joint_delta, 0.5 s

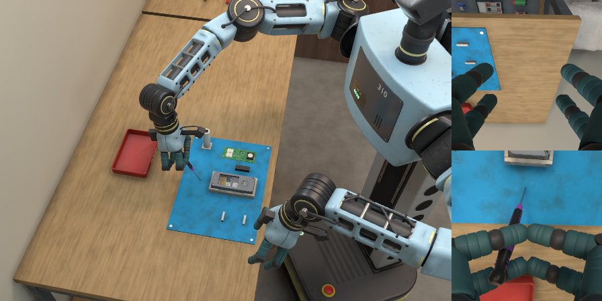R joints 99 16 -117 55 -57 77 147, 572 -111 69, -14 15 -98, 44 90 7, 0, tips 19 -6 109, 19 7 109, -19 7 109, -19 -7 109. L joints 125 67 -118 120 96 -69 -68, 475 231 173, 31 -17 -94, 48 88 0, 65, tips 19 41 131, 19 -41 131, -19 -41 131, -19 41 131. Torso joints 657. Base. Camera 707 680 1135, -19 -59 -79, -95 31 0

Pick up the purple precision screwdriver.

R443528522418571522556500t500500499i500498499m500498498r500502498 L500500500500500500500501t500500500i500500500m500500500r500500500
